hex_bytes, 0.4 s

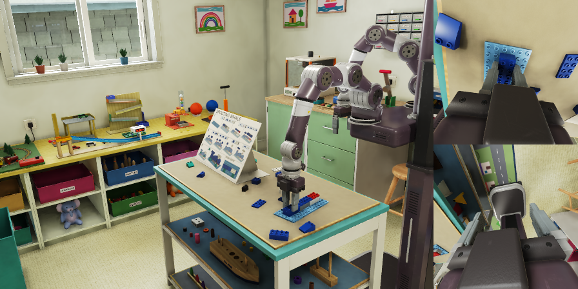R 615 566 1902, 0 100 0, 85 0 52, 94. L 243 683 1317, -1 100 0, -66 -1 75, 31. Base. Camera 731, -2 31 95, 100 5 0

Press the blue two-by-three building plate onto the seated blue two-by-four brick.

8017F38018008008000008127F57587EF7FC80183D800800800
